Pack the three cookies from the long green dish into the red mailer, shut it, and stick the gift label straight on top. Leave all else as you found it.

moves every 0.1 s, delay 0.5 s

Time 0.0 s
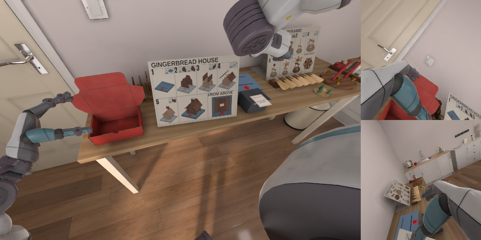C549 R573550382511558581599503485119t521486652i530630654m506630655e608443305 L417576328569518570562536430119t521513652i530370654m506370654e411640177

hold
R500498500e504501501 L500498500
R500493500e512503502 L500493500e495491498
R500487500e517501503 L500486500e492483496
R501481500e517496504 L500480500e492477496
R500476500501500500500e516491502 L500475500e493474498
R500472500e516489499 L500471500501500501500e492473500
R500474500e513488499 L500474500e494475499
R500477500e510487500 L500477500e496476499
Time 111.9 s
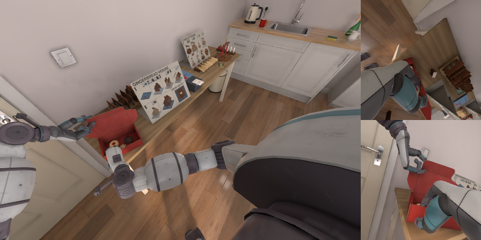C549 R410668336452580537476448582014t521535653i523583655m509555593e554640324 L387628363564508577512401501006t526461651i524424652m508446586e383627214

Ri500497499 L503507498513495518500e522515482
Ri500497499 L503509498512496517500t493507502i498492503m500502506
L502509499512496517500t491508502i498490503m500502506
L502510499512495517500t493503501i499492502m500499508
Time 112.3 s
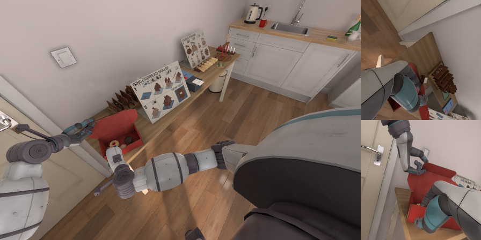C549 R410668336453580537476448582013t521535653i523583655m509555593e554640324 L389629361550504587538409482003t526459651i524426652m509446581e391636201

L501511500511496516500t496491498i500502499m500498502
L500511501509498514500t498485496i501509497m500499498
L499510501507498512500t498482495i502513496
L499510501505497511500t499484495m500500496
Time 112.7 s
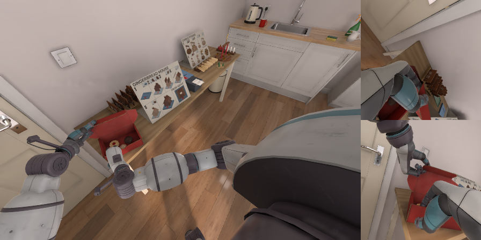C549 R410669336453580537476448582013t521535653i523582655m509555593e554640324 L390631360544499590561427469004t528461652i524426653m509447585e399641193

Ri500497500 L499509501504497510500t498485496i501508498m500500496
L499508501502496509500i501508498m500500496
L499507501501495507500m500500496
L499506501500495505500t498491498i501507498m500500498
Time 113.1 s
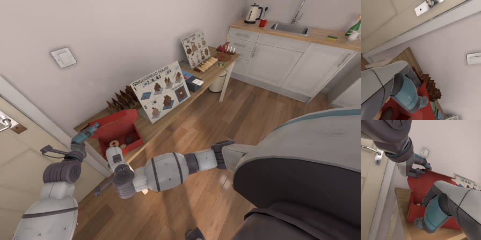C549 R409669336453580537476448582013t521535653i523582655m509555593e553640324 L391633360541495591575446463009t524464653i524424653m509446590e408646190

L499503501498500498500t499498499i500502499m500500501
L498499500496504489500t500501500i500500499
Ri500498499 L497493499491505480500t500503500i500499500m500500502e459481498
L498490499485504473500t499502500i500499500e457479504
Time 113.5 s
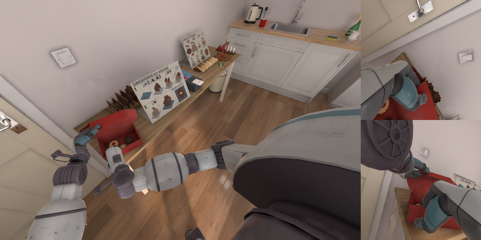C549 R409668336453580537476448582013t521535653i523581655m509555593e553640324 L391636360539496592585463463000t525456652i525430652m509446585e416650190

R499499501 L498487501479505467500i500498500
R499498503 L497488502474506464500t499502499i499497500
R499495503 L494488503472507465500t498508500i499491501m500500503
R499492502i500501500 L492490502473506468500t497513501i498487502m500501504
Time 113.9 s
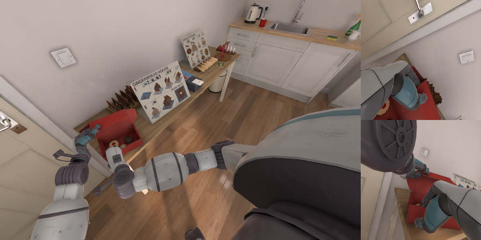C549 R409668336452580537476448582013t521535653i523581655m509555593e553640324 L391636360538497592584460464000t526456652i525430652m509446584e416650190

R499486501i499502500 L488493498479506477500t497511501i498488502m500501504
R502481501t500498500i499504500e500496506 L484496493487505487500t498506501i499492501m500500503e477480513
R513480505497500502500t500496500i499505500e513492510 L479499488m500500503
R525482513493500504500e530488513 L476500484499501501500i500498500m500499502
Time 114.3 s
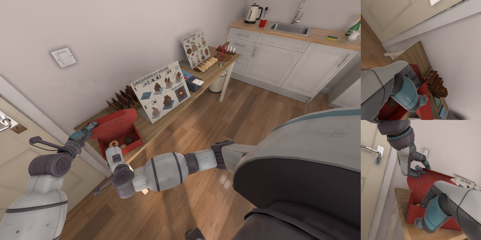C549 R409668336452580537476448582012t521535653i523580654m509555593e553640324 L390631360543502590554419476003t525460652i525428652m509446585e399641196

R536482526489499506500e547482518 L475502481503498505500t499500500m500499502
R542481538487498508500e558474522 L475501481505497507500t499497500m500499502
R543481546486499509500e562467522 L480502486504499509500t499498500
R540482549486499510500e559462520 L485501492503502511500t500494499i500504499m500499500
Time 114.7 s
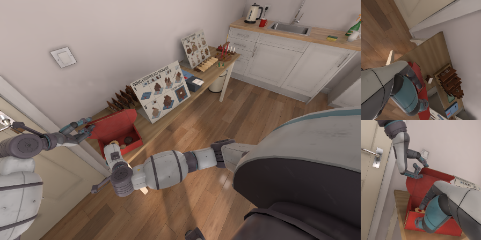C549 R409662336452580537476448582013t521534653i523582654m509555593e553639325 L386629359551510585521402499021t522472653i523414654m509447589e388632206

R537484552485499511500e555460518 L488503495504506516500t500499500i499500500m500499500
R535487554484500511500e551460515 L488506496504509521500t500501500
R531487556485500511500e543461513 L489505498505510525500t500495499i500504500m500500499
R526487558485500511500e534462511 L491504500506511526500t500500501i500499500m500500501
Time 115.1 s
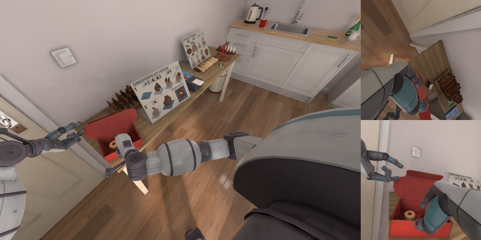C549 R423655346446580525479458588019t521531653i523585654m509555593e571632333 L376629352549510586526404497023t521472653i523412654m509446592e385630198

R519492560485500511500e523468511 L494509500506511526500t500500501i500499500
R512493561486500511500e511474512 L494507502506511526500t501494499i501506499m500500499
R504499551489501508500e500484512 L495510503506510526500t500501500i500500501m499500500
R497500538493501506500 L496508504506510526500t500499499i500499500
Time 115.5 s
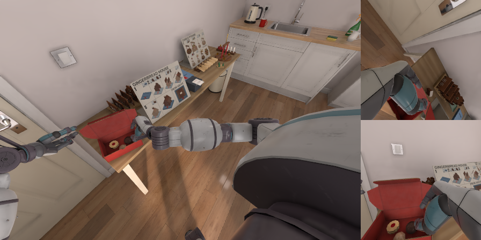C549 R438647366433574507483476596019t521531653i523585654m509555593e594615340 L370631349553518583547413489020t521469653i522413654m509445592e382628192

R496501519 L497509503506511526500t499505501i499498501m500500501
R498500506499500501500 L496509503507511526500
L496510502506510525500
L497511502505509523500
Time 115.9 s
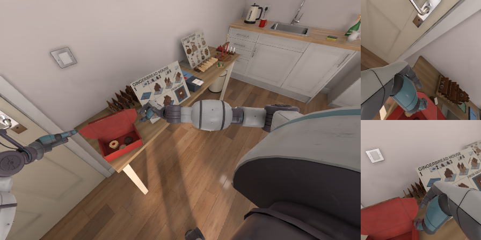C549 R445643388423564494486492599019t521531653i523585654m509555593e604602346 L367633349557531577571434474019t521468654i522413654m509445593e379625189

L497508502505507517500
R500501500 L497506501503504511500
L498504500501502505500
hold
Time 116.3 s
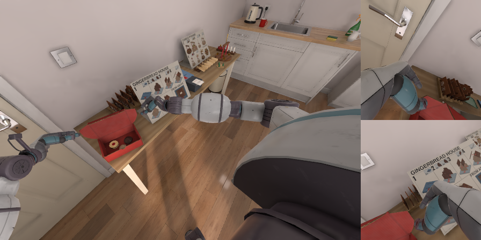C549 R445642401419557489486500599019t521531653i523585654m509555593e603599348 L365638350553548570585473455019t521469653i522414655m509445593e378623187

hold
hold
R492500498t500504500i500498500 L505500505500499500500t500497500i500502500
R484500495500499500500t500506500i500495500 L511500509t501493499i501506499m500500499
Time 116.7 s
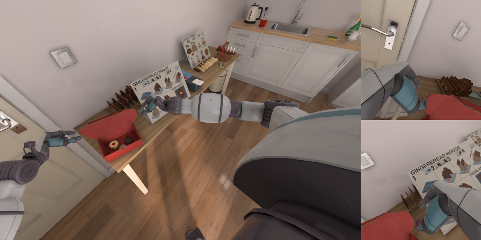C549 R445642401419557489486500599019t521531653i523585654m509555593e602599348 L363642351546557568583499445019t521469654i522415655m509445593e377622185

R481501494i501492500 L515500511500499500500t500497500i500503500m499500500
R482500494500499500500t500504500i500495500 L514500510t500495500i501504500
R485500493t500504500i500497500 L512500508500499500500i501504500m500500501e507508508
R488499493i500497500 L511499507t500495500i501505500e506506507
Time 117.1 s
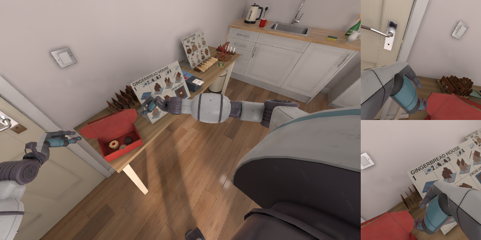C549 R445642401419557489486500599019t521531653i523585654m509555593e602599348 L363642351545558568583500444019t521469654i522415655m509445593e376621185

R489500493t501500500i500499500 L511499507t500497499i500503499e505505506
R489499493t501504499i501495499m500499498 L510499506t501492498i501508498m500500496
R494501496t500502500i500499500m499500500 L506501504t500498500i500502500m500500499
Rt499504500i500497500 Lt500498501i500501501m500500501
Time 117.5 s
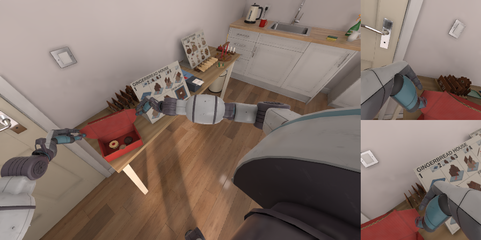C549 R437642398419557487485500599009t521537653i523579654m509555593e597603349 L369642355545558568584500445011t521464653i523419655m508446593e380626189

Ri500498501m500500501 Lt499499501i499500501m500500502
Rt500504500 Lt499496500i500503500
Rt500504500i500496500 Lt500495500i501504500
Rt500504500i500495500 Lt500499500i501504500
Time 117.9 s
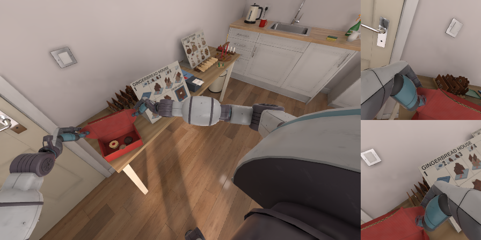C549 R433642395419557487485500599004t522540653i524575654m509554592e593606349 L373642358544558569584500446002t522458652i524427654m509445591e382628192

Rt500504500i501495500 Lt500501500i500504500
Rt500504500i501495500 Li500504500
Rt500504500 Li500504500
Rt500503499i500495498m500500499 Lt500496499i500502499
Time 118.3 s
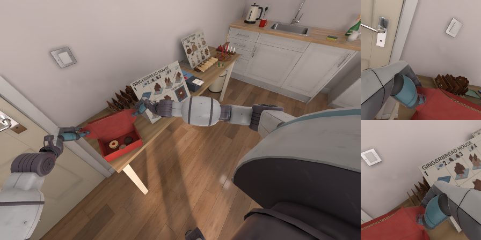C549 R433642395419557487485500599000t521544653i524573655m509554593e592606349 L373642358544558569584500446000t521456653i524428655m509446593e382628193

Rt501509497i501490496m500500496 Lt501490497i501507497m500500497
Rt502515494i503484494 Lt501484495i502512495m500501496
Ri503485494m500500496 Lt502484495i503514495
Rt502515494i503484494m500500496 Lm500500496
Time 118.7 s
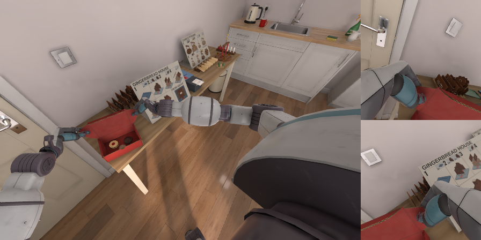C549 R433642395419557487485500599000t521548653i525569656m509554593e592606349 L373642358544558569584500446000t521456653i525432655m509446593e383628192

Rm500500496 Lm500500496
R500500499m500500496 L501500499501499500500i501514494m500500496
R502500495500504500500m500500496 L504500496501496500500m500500496
R504500490500508501500 L508500492501492499500
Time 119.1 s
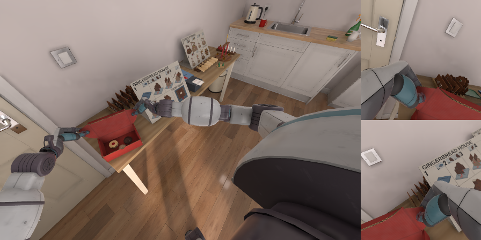C549 R433642395419557487485500599000t522549653i525567655m509554590e592606349 L373642358544558569584500446000t521453653i525434654m509446590e383628192

R503500488500513501500t502515495m500500496e497525482 L510500492501487499500m500500496
R502500489500518501500e489531479 L511499495501482500500
R499500488500522501500e480538475 L512500497501477500500m500499497
R497501487501524501500m500501498e471542472 L513501497501474500500
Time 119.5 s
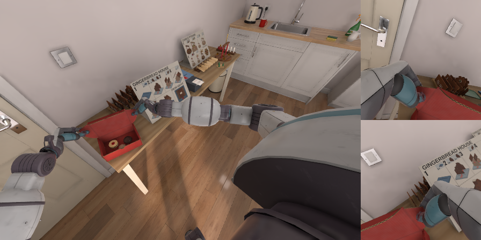C549 R433642395419557487485500599000t522549652i526566655m509555585e592606349 L373642358544557569584500446000t522452653i526434654m509446586e383628192

R495500486501524501500e465542471 L515500498501474500500
R494500485501523502500e461538473 L516499500502476500500e570527529
R492500484501520502500e461531476 L517500502502479500500e550516524
R489501484501516501500t504512496 L518501504501484501500e528507518
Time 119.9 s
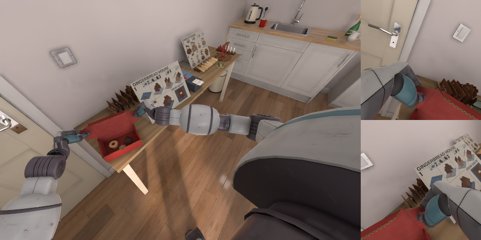C549 R435642392417556505506500600000t521549652i526567655m509555580e591615342 L376642355529556578594500465000t520452652i525434654m509446581e397639192

R486501486501510501500 L519500507501491501500e507501512
R485502486501506501500 L519501509501496500500e495498508
R487503486502502502500 L518503507502497500500e495499503
R491504486503499504500 L517504504505497501500e501500498
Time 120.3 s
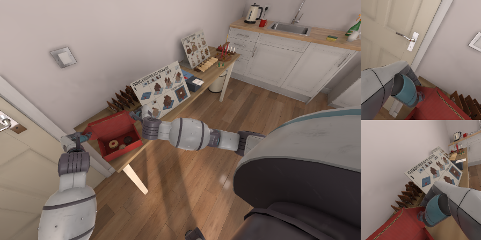C549 R434642387422554532538500592000t520551652i525568655m509556579e579631331 L380642354501554584600499499000t520449652i525432655m509445580e425654201

R498509484504496508500 L517509496509496501500t501489496m500499499e508503488
R503512482505495511500 L518512490512494502500e518506482
R506517481506493512500t499513495 L519517487514493502500e519507480
R505520482506492513500 L518521488514493502500t500487496e515505481
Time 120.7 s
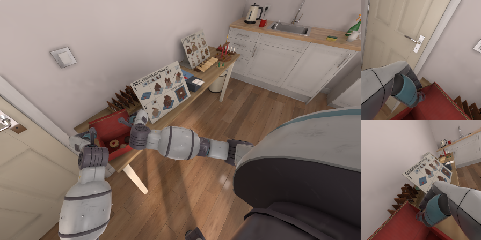C549 R430642383427552543551500586000t523549653i525570656m509556579e568638324 L386642355489553584599500513000t522451652i524431655m509445580e430655205

R504522484505492514500e525509473 L516524491514494503500e518504485
R502522486504492513500e520513465 L513524493513494503500e523505490
R501521488503492510500e514512467 L511522495510496502500
R499516491503493508500e509509475 L508516498507497502500
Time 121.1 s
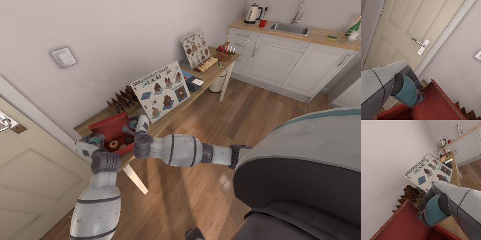C549 R431645378420540545549499587000t524549653i525572656m509556579e571641320 L390645352479540589597501522000t523450652i524427656m509444579e433656201

R499512494e505506482 L505511500504499501500
R500510496t504515495e503504486 L502509499
R500507498e503503489 L499507498
R502506499e504502491 L498506498
